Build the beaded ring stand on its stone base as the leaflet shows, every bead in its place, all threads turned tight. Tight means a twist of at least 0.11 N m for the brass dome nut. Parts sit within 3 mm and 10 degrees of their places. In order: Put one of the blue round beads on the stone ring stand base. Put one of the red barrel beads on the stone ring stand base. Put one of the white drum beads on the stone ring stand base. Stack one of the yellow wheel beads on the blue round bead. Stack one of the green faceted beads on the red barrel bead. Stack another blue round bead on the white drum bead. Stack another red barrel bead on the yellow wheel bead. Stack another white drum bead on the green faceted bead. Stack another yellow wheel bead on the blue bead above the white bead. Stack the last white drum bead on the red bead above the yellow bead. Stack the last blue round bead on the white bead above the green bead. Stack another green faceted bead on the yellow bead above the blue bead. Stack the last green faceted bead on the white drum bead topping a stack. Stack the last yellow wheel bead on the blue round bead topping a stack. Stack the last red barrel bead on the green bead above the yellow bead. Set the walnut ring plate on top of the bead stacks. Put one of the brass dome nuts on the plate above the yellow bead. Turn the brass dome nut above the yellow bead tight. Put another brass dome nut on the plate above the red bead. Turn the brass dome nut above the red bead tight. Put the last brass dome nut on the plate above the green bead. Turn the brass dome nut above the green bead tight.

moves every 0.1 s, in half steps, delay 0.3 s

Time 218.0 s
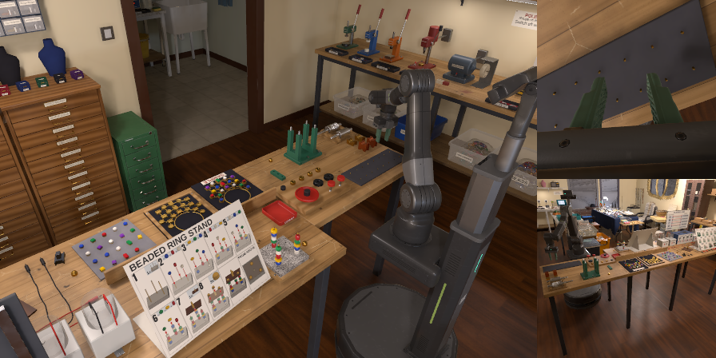C535 R642742689500600500594500533040e638637609

R498498496
R499498494
hold
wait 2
R498494498
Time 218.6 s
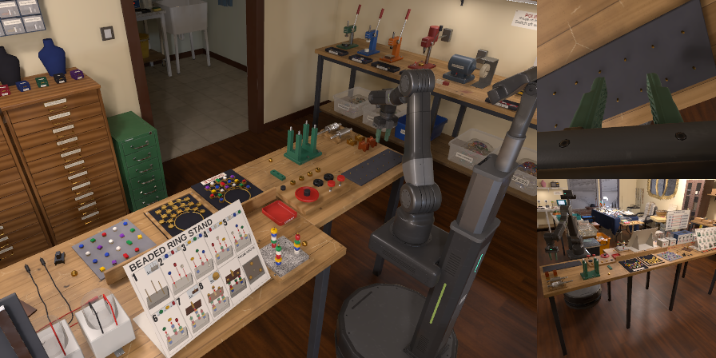C535 R642742689500600500594500533040e638636609

R498484498e500486500
R500470498e500470502
R500458498e500460500
R500450498e500458496
R500450496e500458496
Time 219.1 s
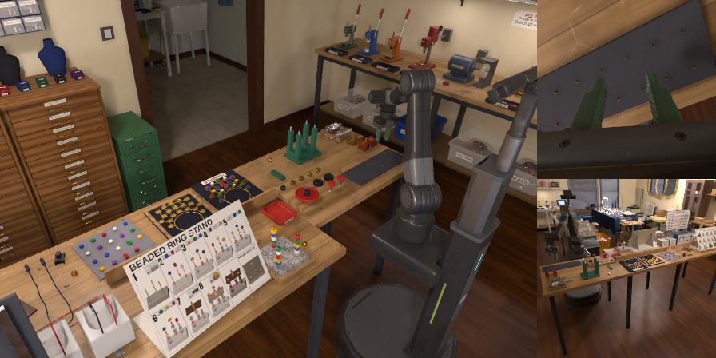C535 R642738689500600500594500533040e638633609

R500456496e500460498
R500460498e500462500
R498460498e500462500
R498462496e500462500
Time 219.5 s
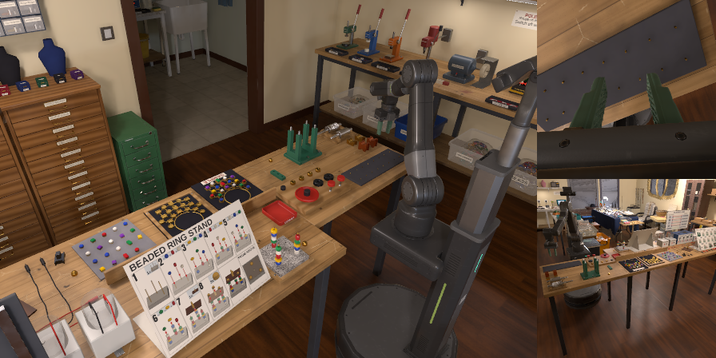C535 R642729689500600500594500533040e638624608

R500460496e500462500
R500462498e500462502
R500460498e500460502
R500464498e500460504
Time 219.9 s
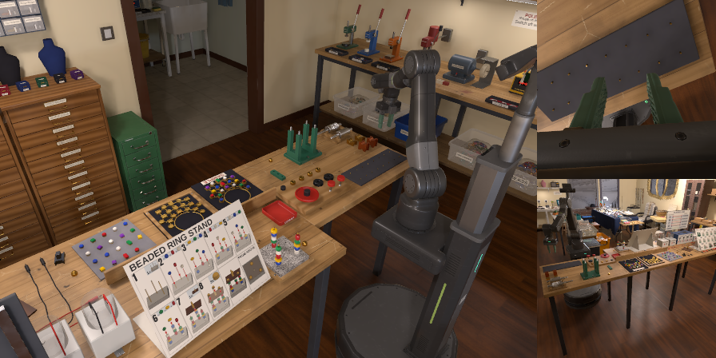C535 R642719689500600500594500533040e638615608

R500474496e499468506
hold
R498498498
hold
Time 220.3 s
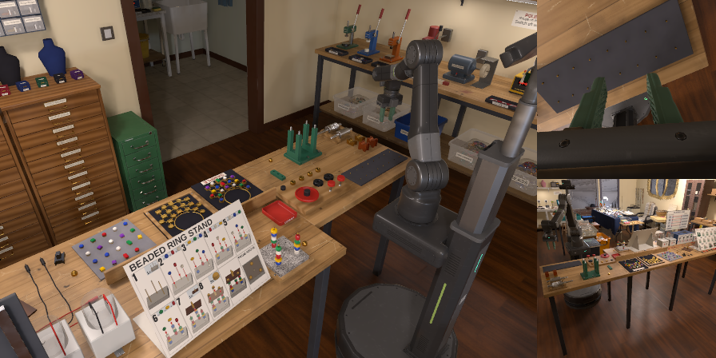C535 R642713689500600500594500533040e638607609

hold
hold
hold
B499497503
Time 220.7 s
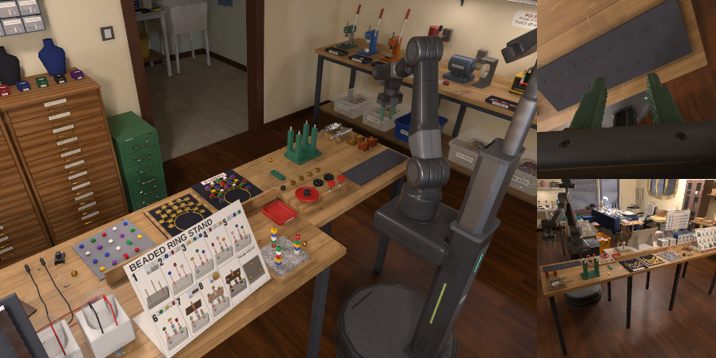C535 R642712689500600500594500533040e638607609

B496491508
B494485513
B492479517
B490474522
B488469527
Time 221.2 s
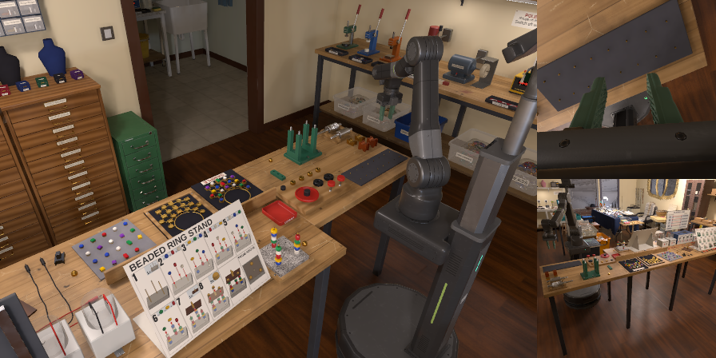C535 R642712689500600500594500535040e641607610

B486464531
B484459535
B483454539
B481450543
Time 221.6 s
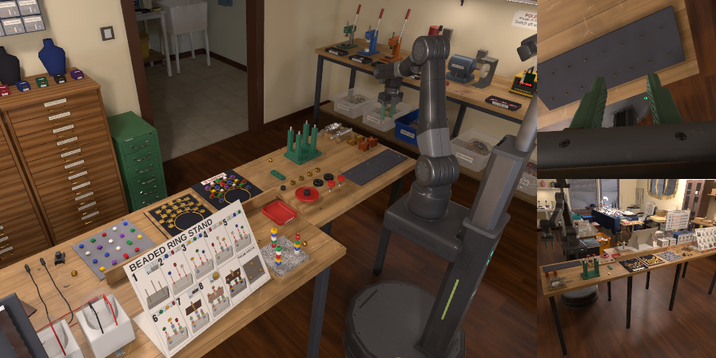C535 R644712693500600500591500542040e649607614

B480447546
B479443549
B478440552
B478438554
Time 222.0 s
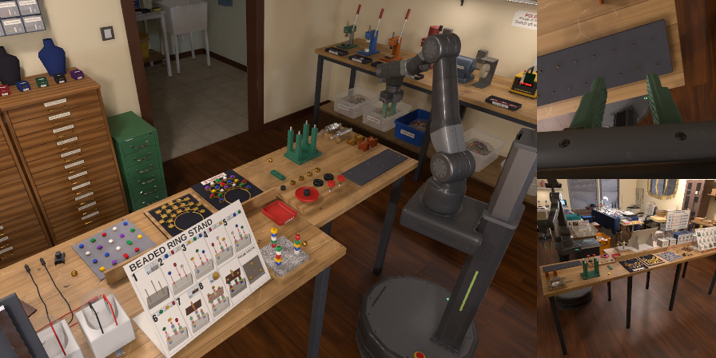C535 R646712699500600500585500553040e662607621

B477436555
B476434556
B476433557
B476433557
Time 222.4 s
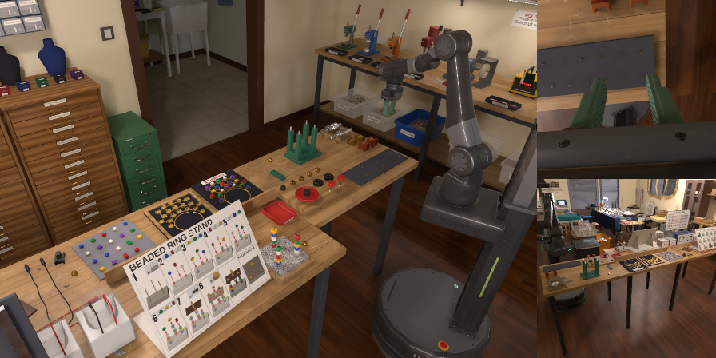C535 R648712706500600500575500566040e677607633

B476433557
B476433557
B477435556
B477437554
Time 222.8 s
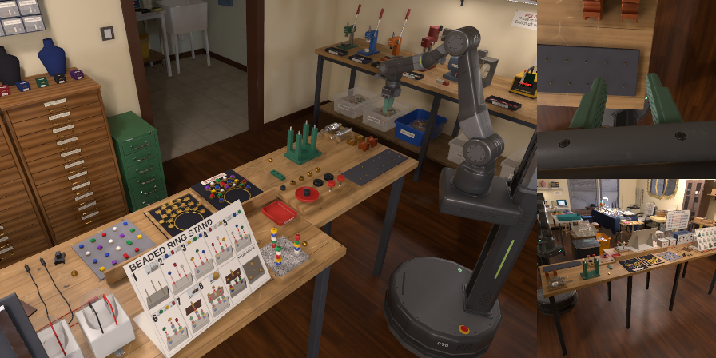C535 R649712716500600500562500578040e690607648

B478438553
B479441551
B480444548
B480448545
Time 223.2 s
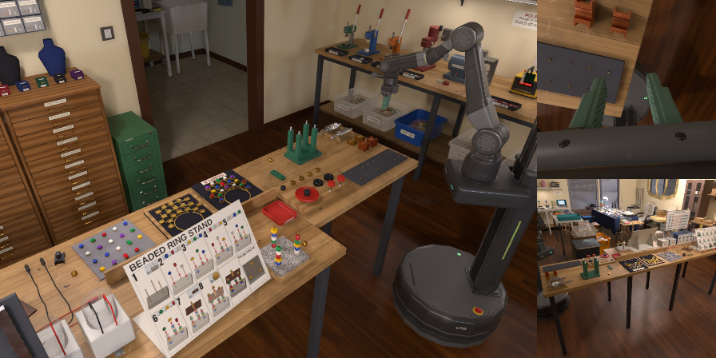C535 R648712725500600500546500589040e700607665

B482452541
B483456537
B485461534
B487466530
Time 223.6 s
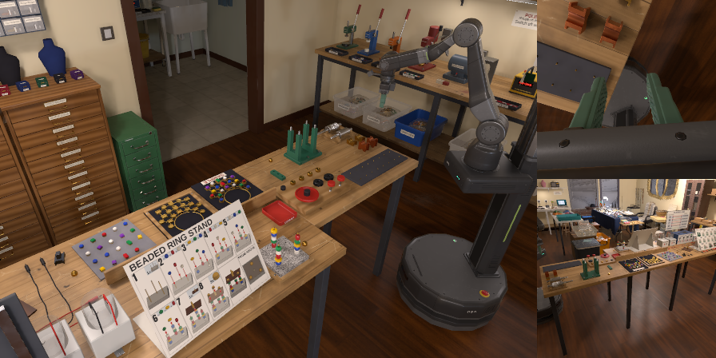C535 R646712731500600500534500594040e706607679

B489471525
B491476521
B493481516
B494487511
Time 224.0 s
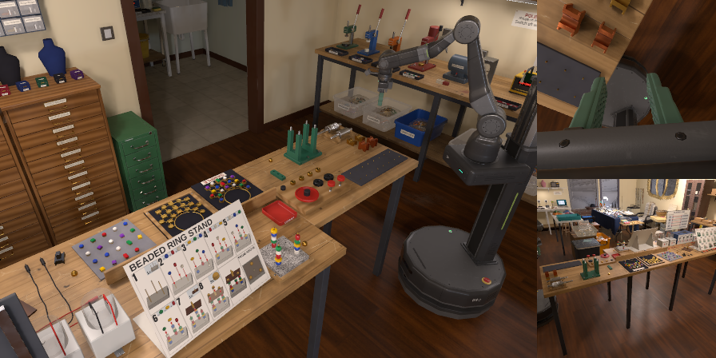C535 R644712737500600500524500597040e709607690

B497494506
B499498502
B500496502
B499492505
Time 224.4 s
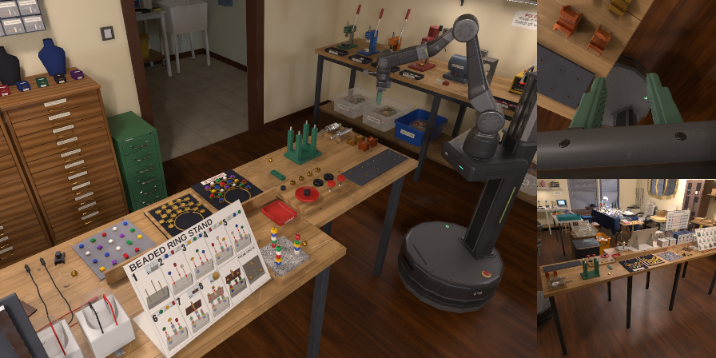C535 R643712738500600500520500598040e710607694

B499488508
B499483511
B498479514
B498475516
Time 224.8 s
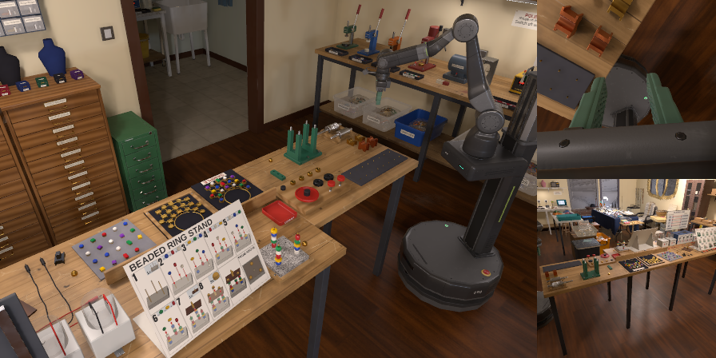C535 R642712739500600500519500598040e709607696

B498471519
B497466522
B497463524
B497459526
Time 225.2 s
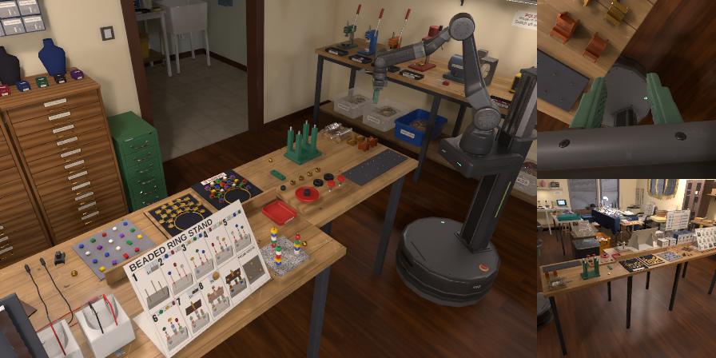C535 R638712744500600500514500599040e707607704

B497456529
B497452532
B497449534
B497446535
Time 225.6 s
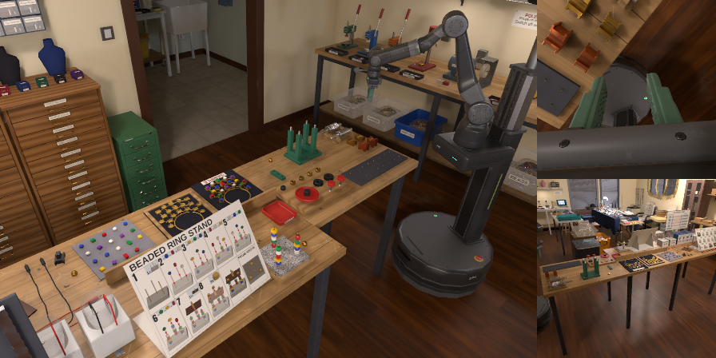C535 R632712750500600500507500600040e703607716

B496443537
B496440539
B496438540
B496436542
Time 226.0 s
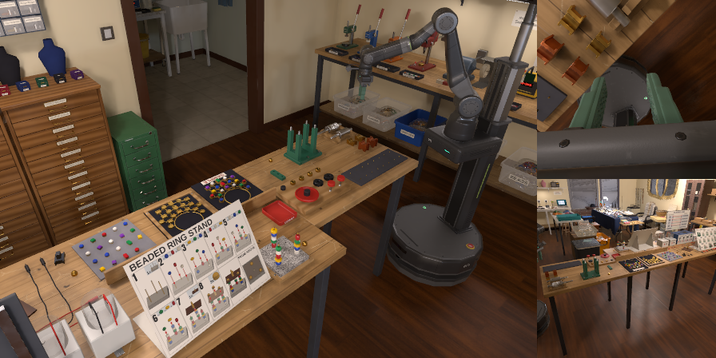C535 R622712757500600500496500600040e696607732

B497434544
B497432545
B496430545
B496429546
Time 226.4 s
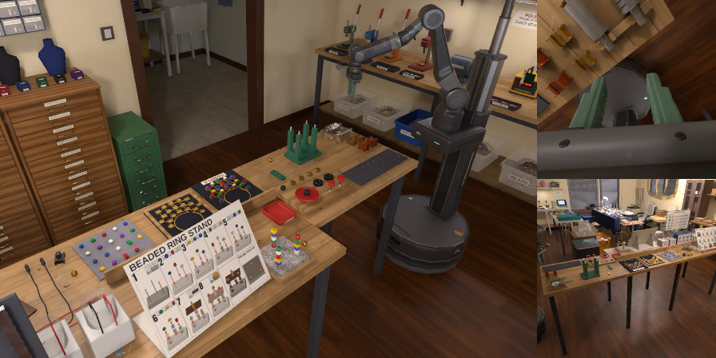C535 R609712765500600500484500599040e685607750

B496428547
B496427547
B496427548
B496427548
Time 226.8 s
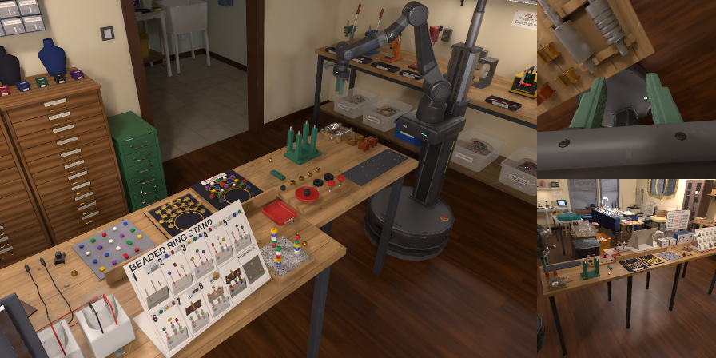C535 R593712772500600500470500595040e670607768

B496427548
B496427547
B497427547
B497428547
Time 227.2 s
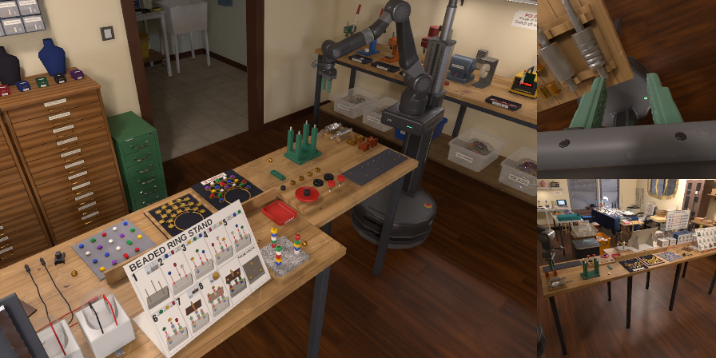C535 R575712777500600500456500590040e653607784

B496430546
B496431545
B496432544
B496434543
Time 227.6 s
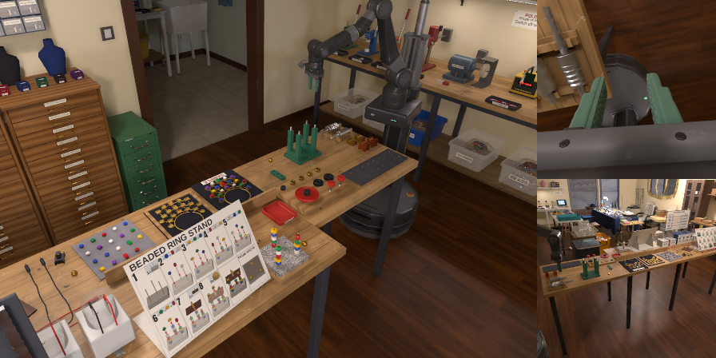C535 R555712779500600500442500581040e633607798

B497437542
B497439540
B496441538
B496444536
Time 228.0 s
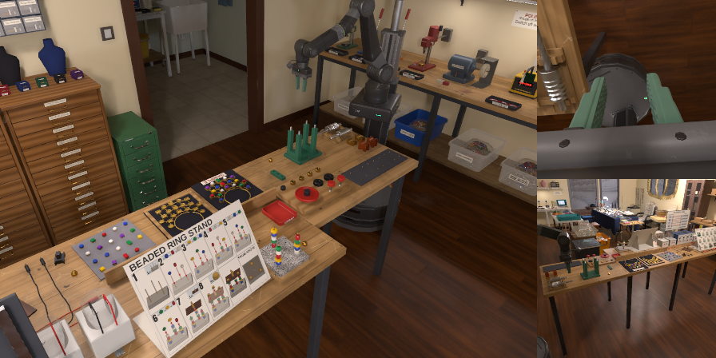C535 R541712778500600500432500574040e614607807

B497447535
B497450533
B497454530
B497457528
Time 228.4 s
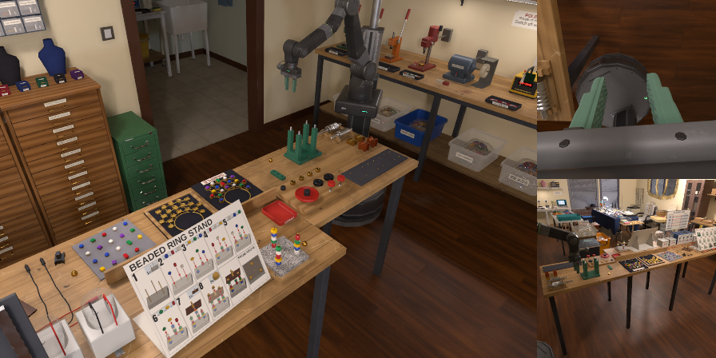C535 R527712776500600500424500565040e596607813

B497460526
B497464524
B497469521
B498473518
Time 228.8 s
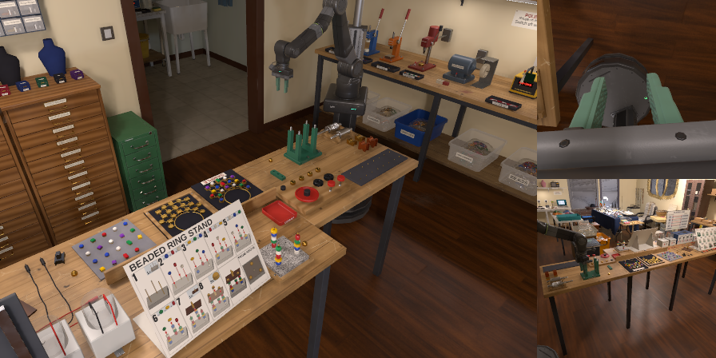C535 R516712773500600500418500558040e582607816

B498476515
B498480513
B499485510
B499489507
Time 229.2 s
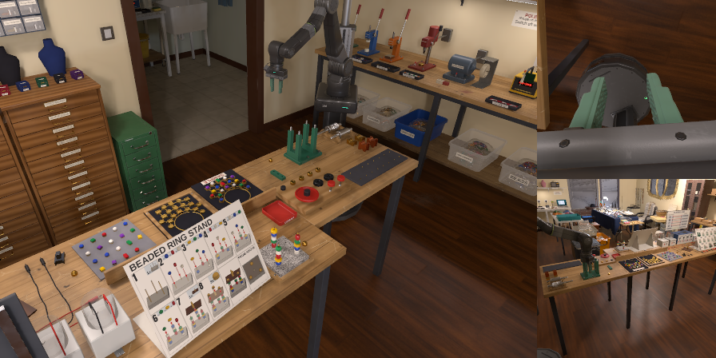C535 R509712770500600500415500552040e573607818

B500494504
B500497502
B501497501
B504493502
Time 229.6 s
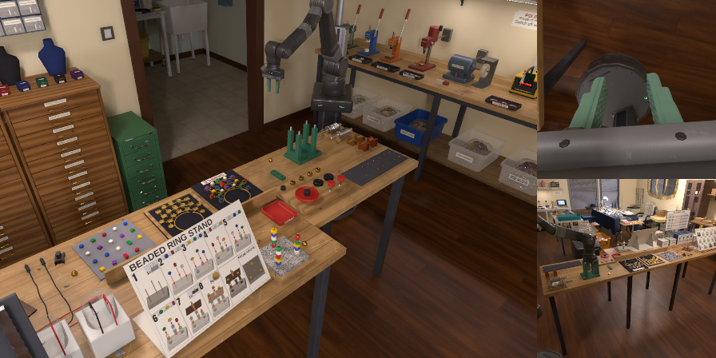C535 R506712769500600500414500550040e570607818

B507487505
B509481507
B511476509
B514471510
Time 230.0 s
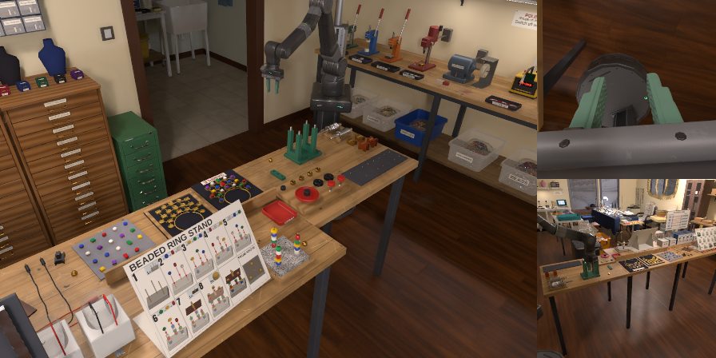C535 R504712767500600500413500550040e566607817

B516467512
B518463514
B521458515
B523454516
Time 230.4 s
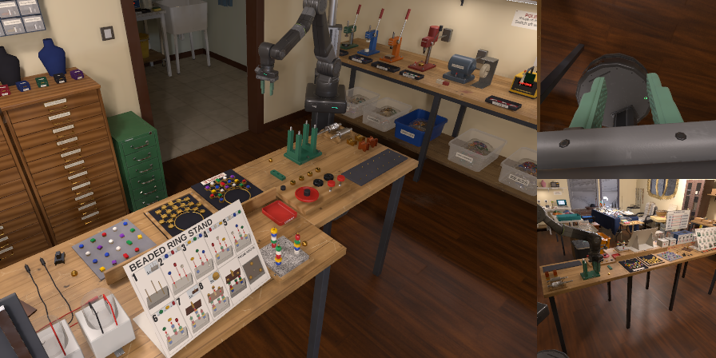C535 R496712761500600500412500547040e555607811

B524451518
B526448519
B528445520
B529442521
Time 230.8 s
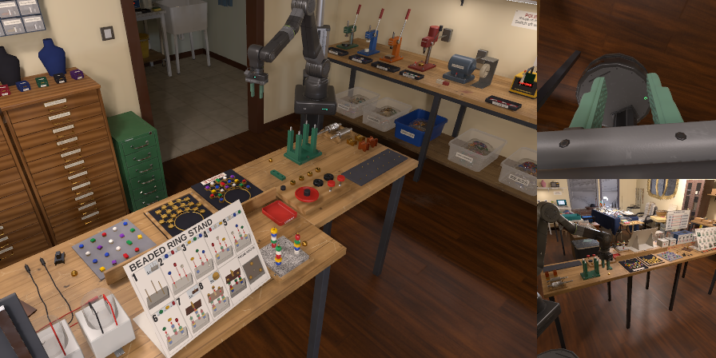C535 R481712748500600500410500543040e537607801

B530440522
B531439523
B532438523
B532436523
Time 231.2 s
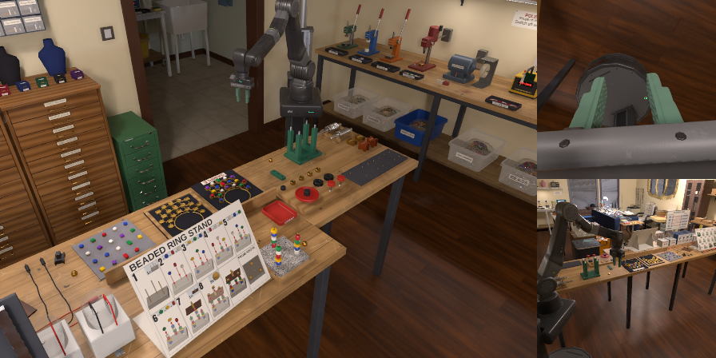C535 R460712729500600500407500536040e515607788

B532436523
B532436524
B532436524
B532437523
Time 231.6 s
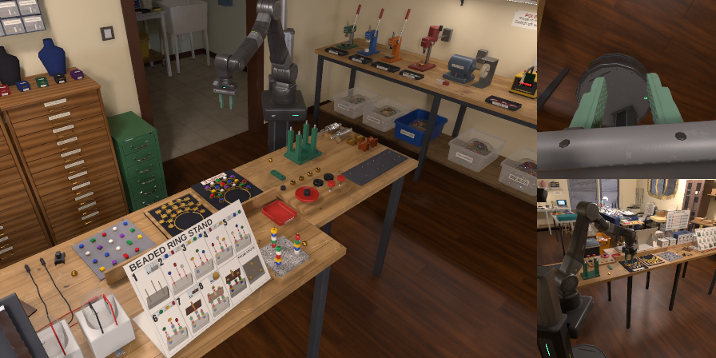C535 R443712711500600500405500530040e491607771

B531439522
B530440522
B529442521
B528444520
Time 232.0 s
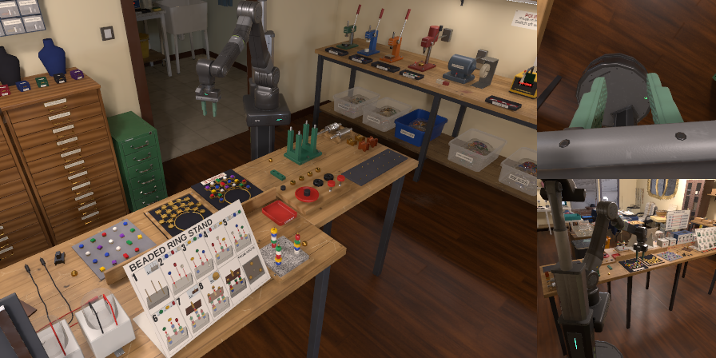C535 R425712689500600500403500523040e469607752

B526447519
B525451518
B523455517
B521458516
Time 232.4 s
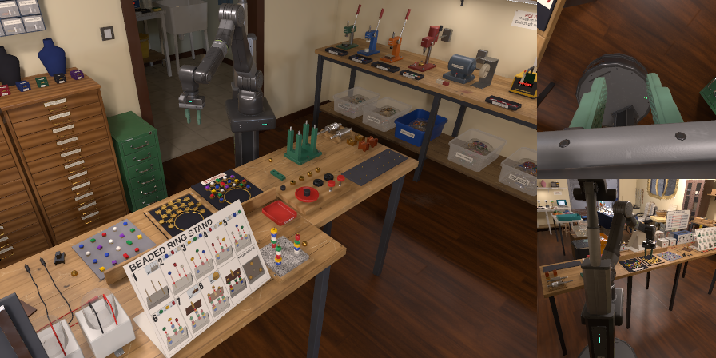C535 R409712666500600500401500516040e450607734

B519462514
B516466512
B514471510
B512476509
